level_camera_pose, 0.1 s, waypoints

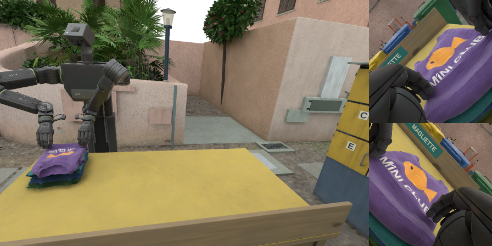R -652 451 827, 11 98 -19, 48 -22 -85, 49, tips 12 8 105, 18 70 106, 4 70 105, -10 70 102, -23 72 92. L -512 451 877, 3 98 -22, -16 22 96, 49, tips 12 -8 105, 17 -70 106, 3 -70 105, -10 -70 102, -23 -72 92. Base. Camera 1329, 2 32 95, 100 -7 0
R337613457511598481548478415049t500500500i500500500m500500500r500500500l500500500 L372613469503598478484522596049t500500500i500500500m500500500r500500500l500500500 B500500500

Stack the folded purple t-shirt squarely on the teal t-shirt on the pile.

R337612458510598482548480415050t500499500i500501499 L372612470503598481484520597049m500499499 B500499500
